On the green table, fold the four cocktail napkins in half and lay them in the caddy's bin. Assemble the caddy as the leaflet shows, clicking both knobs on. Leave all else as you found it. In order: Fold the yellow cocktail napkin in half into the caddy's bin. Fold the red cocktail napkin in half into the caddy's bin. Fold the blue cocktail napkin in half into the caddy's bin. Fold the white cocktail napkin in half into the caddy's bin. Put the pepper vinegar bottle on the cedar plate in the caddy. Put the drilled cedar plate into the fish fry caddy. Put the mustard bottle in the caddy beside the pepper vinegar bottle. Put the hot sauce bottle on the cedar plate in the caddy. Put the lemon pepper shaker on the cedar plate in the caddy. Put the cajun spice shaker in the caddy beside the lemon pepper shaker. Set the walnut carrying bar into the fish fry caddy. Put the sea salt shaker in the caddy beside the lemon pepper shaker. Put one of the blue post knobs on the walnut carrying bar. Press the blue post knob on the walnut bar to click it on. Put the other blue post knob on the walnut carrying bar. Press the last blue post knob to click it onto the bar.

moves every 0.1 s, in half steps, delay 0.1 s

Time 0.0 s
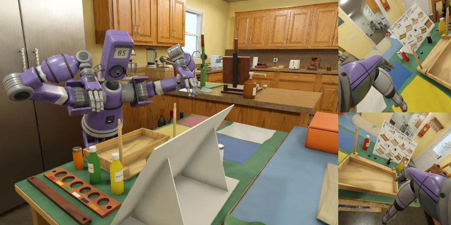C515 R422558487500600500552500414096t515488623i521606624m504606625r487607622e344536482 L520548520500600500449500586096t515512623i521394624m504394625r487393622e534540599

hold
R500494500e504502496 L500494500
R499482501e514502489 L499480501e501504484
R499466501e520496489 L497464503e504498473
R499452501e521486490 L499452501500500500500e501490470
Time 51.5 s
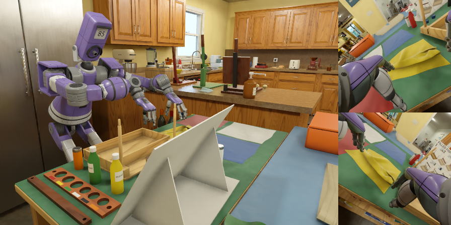C515 R476590533500600500578500438058t510505627i523591628m504566618r489549606e397547501 L510590564500600500422500562096t515512623i521398625m504394625r487394622e476557652

Rt502489497r499542506
Ri499502499m500514499r500516498
Rt501498500
Ri499500500r500503499
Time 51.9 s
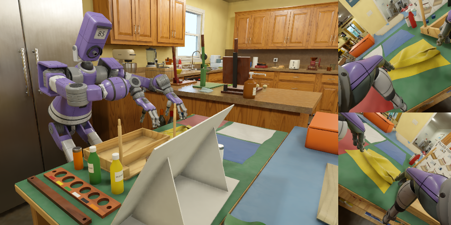C515 R476590533500600500578500438096t513488623i523606624m504603625r488605622e397547501 L510590564500600500422500562096t515512623i521398625m504394625r487394622e476557652

Rt501500500
Rt501501500i499499500
hold
Ri499500500
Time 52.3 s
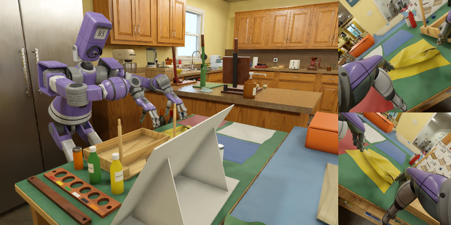C515 R476590533500600500578500438096t514487622i522605624m504607625r488607621e397547501 L510590564500600500422500562096t515512623i521398625m504394625r487394622e476557652

hold
hold
hold
hold
hold
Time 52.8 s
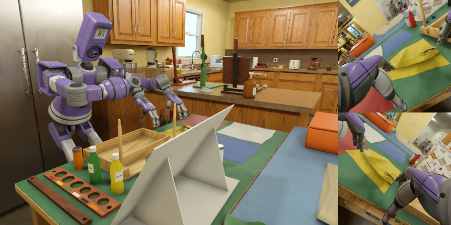C515 R476590533500600500578500438096t515488622i521606624m504607625r488607621e397547501 L510590564500600500422500562096t515512623i521397625m504394625r487394622e476557652

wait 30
R504502516500496500500 L503502503500506500500
R507504532501490501500 L507504507500512500500
R510512547501484501500e517500517 L511512514501516501500
R512520548503480503500 L511520514501522504500
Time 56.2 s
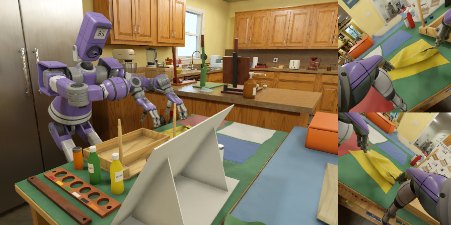C515 R477591537499600501581501441096t515488622i521606624m504607625r488607621e399547503 L511590565500600500425500566096t515512623i521397625m504394625r488394622e475557654

R509528537503480503500 L513530513503524503500
R506536523501482504500 L514536511503524503500
R504538507501486504500 L509538508503518503500
R501534501503490503500 L506536506503512503500
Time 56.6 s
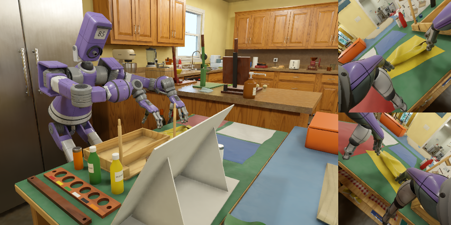C515 R478597544496600502588504453096t515488622i521606624m504607625r488607621e400550505 L513597568498600503437496578096t515512623i521396625m504394625r488394622e474558656

R500522500 L503524503501506501500
L500510500
R500500500
L500500500
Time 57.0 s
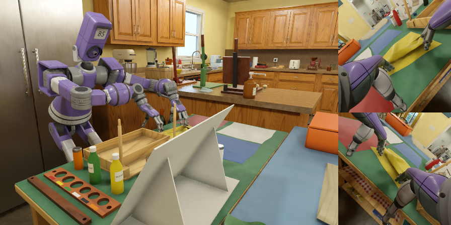C515 R478601544495600503590505456096t515488622i521606624m504607625r488607621e399552505 L514601568497600504440495580096t515512623i521396625m504394625r488394622e474559656

hold
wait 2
R500502500
R500504500 L500504500
R500506500 L500506500
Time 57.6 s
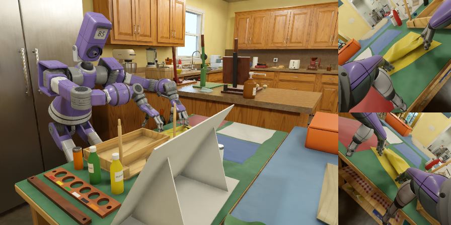C515 R478601544495600503589505456096t515488622i521606624m504607625r488607621e399552505 L514601568497600504440495580096t515512623i521396625m504394625r488394622e474559656

R500506500 L500506500
R500506500 L500506500
R500508500 L499508501
R497508500m501500501 L494510503
